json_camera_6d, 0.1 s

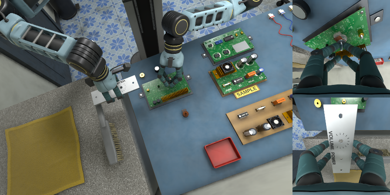R -117 -28 603, 15 33 93, 33 87 -36, 50, tips 18 -34 131, 19 33 131, -19 33 131, -19 -34 131. L 94 -65 654, 1 75 66, 97 16 -20, 6, tips 18 11 131, 19 -11 131, -19 -8 131, -19 11 130. Base. Camera 660, -14 -33 -93
{"right": {"position": [-0.117, -0.028, 0.603], "rotation": [0.931, -0.364, -0.020, 0.333, 0.872, -0.359], "gripper": 0.050, "thumb": [0.018, -0.034, 0.131], "index": [0.019, 0.033, 0.131], "middle": [-0.019, 0.033, 0.131], "ring": [-0.019, -0.034, 0.131]}, "left": {"position": [0.094, -0.065, 0.654], "rotation": [0.255, -0.642, 0.723, 0.967, 0.159, -0.200], "gripper": 0.006, "thumb": [0.018, 0.011, 0.131], "index": [0.019, -0.011, 0.131], "middle": [-0.019, -0.008, 0.131], "ring": [-0.019, 0.011, 0.130]}, "base": [0.000, 0.000, 0.000]}

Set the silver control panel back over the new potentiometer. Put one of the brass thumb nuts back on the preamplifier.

{"right": {"position": [-0.117, -0.028, 0.603], "rotation": [0.931, -0.364, -0.018, 0.334, 0.872, -0.359], "gripper": 0.035, "thumb": [0.018, -0.020, 0.128], "index": [0.019, 0.011, 0.125], "middle": [-0.019, 0.010, 0.125], "ring": [-0.019, -0.010, 0.125]}, "left": {"position": [0.093, -0.065, 0.653], "rotation": [0.255, -0.642, 0.723, 0.967, 0.159, -0.200], "gripper": 0.031, "thumb": [0.018, 0.024, 0.131], "index": [0.019, -0.024, 0.130], "middle": [-0.019, -0.023, 0.131], "ring": [-0.019, 0.023, 0.130]}, "base": [0.000, 0.000, 0.000]}
